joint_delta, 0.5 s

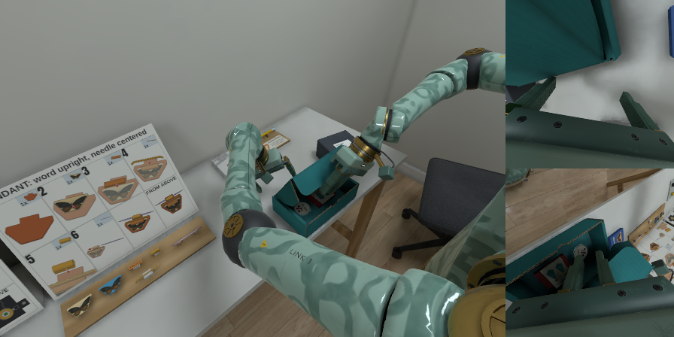R joints 83 37 -97 122 71 -55 117, 410 1 920, 21 59 -78, 8 79 61, 22. L joints 71 12 -66 56 111 -99 33, 565 46 860, -13 -37 -92, 53 76 -38, 110. Torso joints 320. Base. Camera 160 382 1430, 61 -39 -69, -61 -79 -10

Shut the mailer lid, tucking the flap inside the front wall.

R222773660627113659782499 L499498496500491502497500 B500500500
